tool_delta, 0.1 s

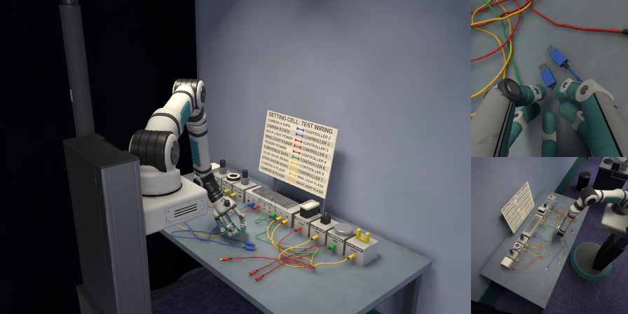R 11 879 1554, 56 75 -34, -65 66 39, 24, tips 0 -20 147, 19 -6 147, 12 16 147, -12 16 146, -19 -6 147. Base. Camera 1748, 0 34 94, 100 0 0

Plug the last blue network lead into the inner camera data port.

R504496533506499500501t500500500i500500500m500500500r500500500l500499500 B500500500
